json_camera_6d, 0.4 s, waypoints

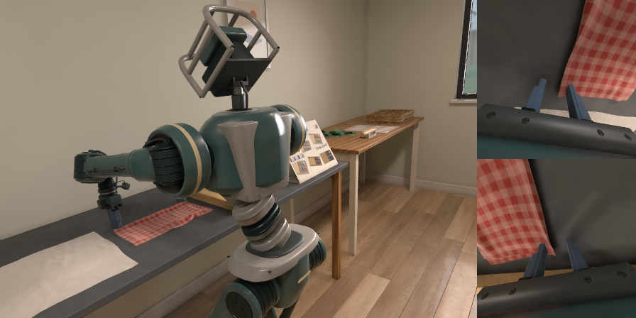R -264 184 1433, 18 97 15, -71 2 70, 36. L -479 257 1216, 18 97 15, 71 -2 -71, 36. Base. Camera 1336, -8 -97 -25
{"right": {"position": [-0.264, 0.184, 1.433], "rotation": [-0.678, 0.232, -0.698, -0.714, 0.019, 0.700], "gripper": 0.036}, "left": {"position": [-0.479, 0.257, 1.216], "rotation": [0.684, -0.230, 0.692, 0.707, -0.024, -0.707], "gripper": 0.036}, "base": [0.000, 0.000, 0.000]}

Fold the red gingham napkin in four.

{"right": {"position": [-0.260, 0.152, 1.407], "rotation": [-0.533, 0.249, -0.809, -0.837, -0.016, 0.547], "gripper": 0.044}, "left": {"position": [-0.471, 0.217, 1.215], "rotation": [0.800, -0.213, 0.561, 0.587, 0.083, -0.806], "gripper": 0.044}, "base": [0.000, 0.000, 0.000]}
